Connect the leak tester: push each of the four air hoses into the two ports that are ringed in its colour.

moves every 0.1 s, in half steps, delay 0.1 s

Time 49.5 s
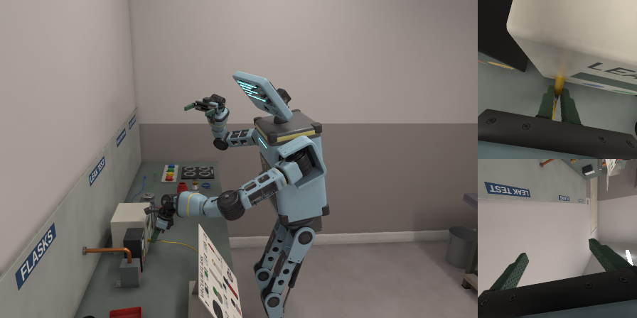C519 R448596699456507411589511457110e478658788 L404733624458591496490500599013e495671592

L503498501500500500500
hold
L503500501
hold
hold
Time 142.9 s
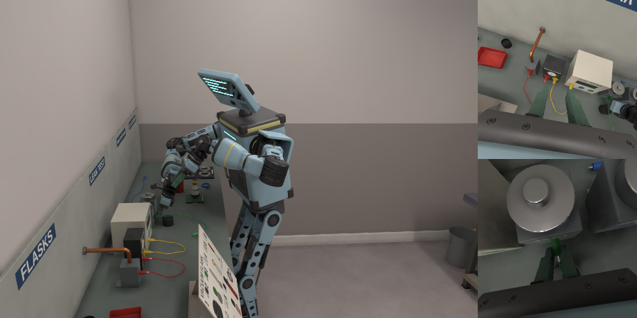C519 R398733682458591495489500599013e412663759 L434654604437577486478500598031e535626575

R503500501
hold
hold
R503500501502500499518
hold
hold
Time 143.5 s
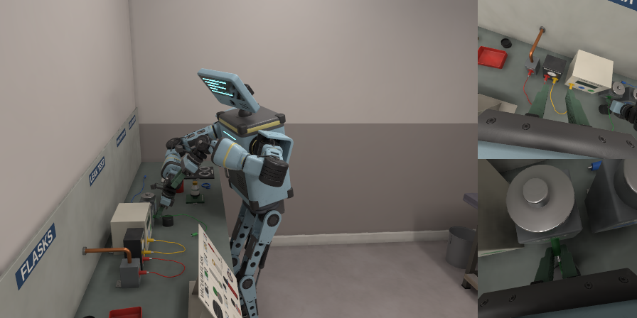C519 R398733682458591495489500599016e413663759 L434654604437577486478500598031e535626575

hold
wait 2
R503492501
R507484500
R515474497500498500500
R524466493500494500509e492480496
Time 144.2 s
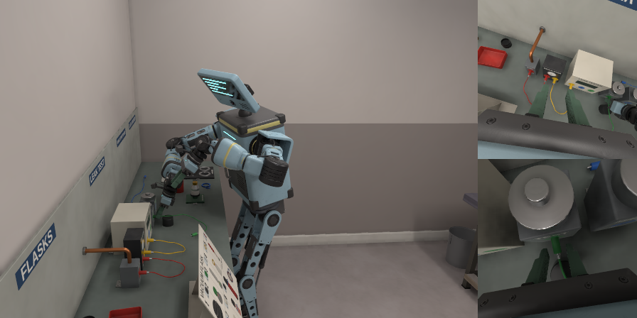C519 R399731682459591496489500599031e412662759 L434654604437577486478500598031e535626575

R539460486498490501500e495478489
R554460476500488500500e499482481
R568466466500482500500e505488468
R578476459500478500500e509494460
R584488457500474500500e513502455
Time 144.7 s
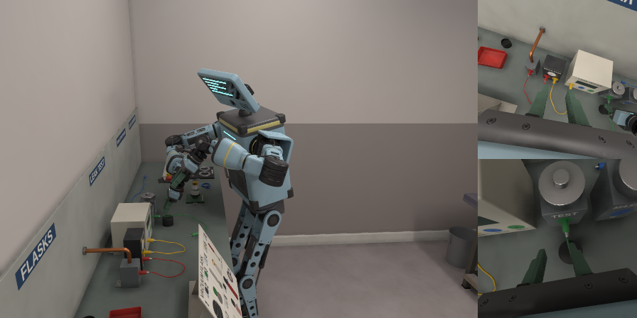C519 R411722677459591491479500598040e412658755 L434654604437577486478500598031e535626575

R585500454500472500500e518506452
R583516455500474500500
R582524457500474500500
R578534459500474500500
R571538462498476501500
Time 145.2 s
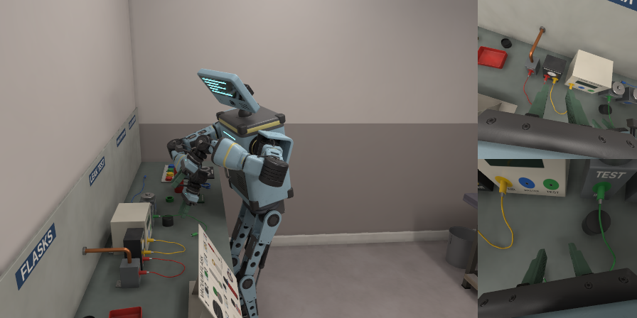C519 R434723665462591481455500590040e417661742 L434654604437577486478500598031e535626575

R559536470498480501500e527518465
R546528476500484500500e523510473
R530518484500490500500
R518512490499494498500
hold
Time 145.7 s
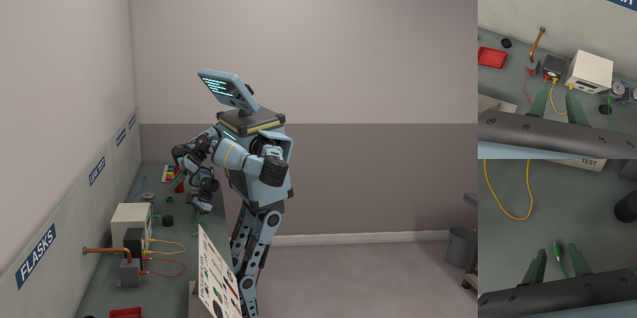C519 R448731658465590475441500581040e424665733 L434654604437577486478500598031e535626575

R502500499
hold
hold
R503518501
R504536502501498502500
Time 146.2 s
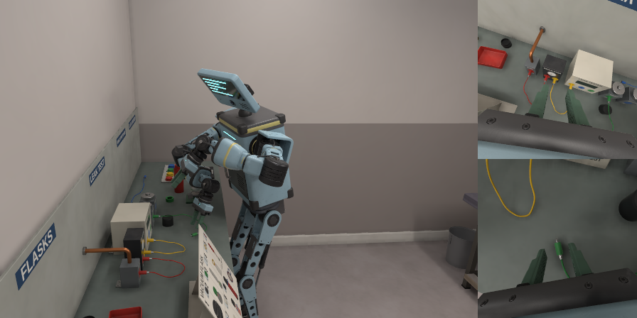C519 R449732657466590474440500580040e425666733 L434654604437577486478500598031e535626575

R504544502
R503540501500498500500
R501536502
R500528500e506508498
R500516500
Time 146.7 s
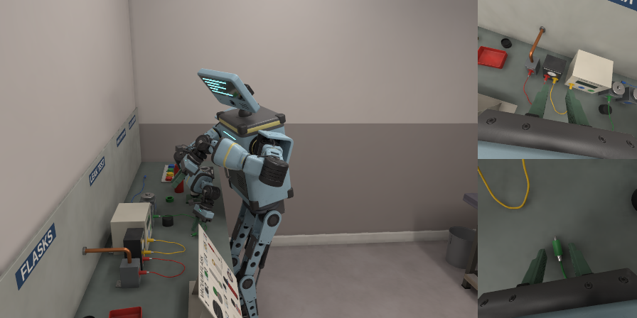C519 R450742657466590474439500579040e428671733 L434654604437577486478500598031e535626575

hold
hold
R500504500502500499460
hold
R497504502
